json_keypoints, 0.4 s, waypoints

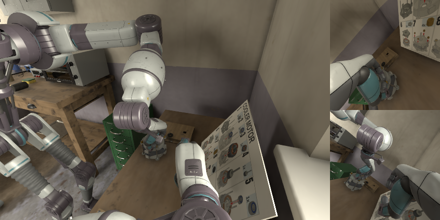R 771 -64 169, -9 56 -82, -14 81 57, 19, tips 24 31 133, 25 86 135, 8 54 93. L 616 80 82, -17 4 -98, -24 -97 0, 0, tips 24 -45 133, 27 -70 136, 9 -54 88. Base. Camera 811 -359 535, -27 82 -51, 96 28 -4
{"right": {"points": [782.3, -131.0, 267.6, 773.8, -79.6, 157.7, 768.4, -48.0, 179.9], "thumb": [24.4, 30.7, 133.4], "index": [25.4, 86.2, 135.1], "middle": [8.4, 54.2, 92.5]}, "left": {"points": [636.3, 74.7, 200.3, 613.8, 70.1, 82.1, 618.6, 89.5, 82.1], "thumb": [24.0, -45.0, 133.2], "index": [27.4, -69.8, 135.6], "middle": [8.9, -54.2, 88.1]}, "base": [0.0, 0.0, 0.000]}

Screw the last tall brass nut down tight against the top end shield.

{"right": {"points": [782.6, -131.4, 267.0, 774.1, -80.0, 157.1, 768.7, -48.3, 179.3], "thumb": [24.4, 30.1, 133.4], "index": [25.4, 86.2, 135.0], "middle": [8.4, 54.8, 92.7]}, "left": {"points": [628.3, 66.8, 200.4, 609.9, 80.3, 82.1, 627.8, 89.3, 82.1], "thumb": [25.0, -51.5, 130.7], "index": [28.4, -63.3, 132.6], "middle": [8.9, -54.3, 82.8]}, "base": [0.6, -0.4, 0.000]}
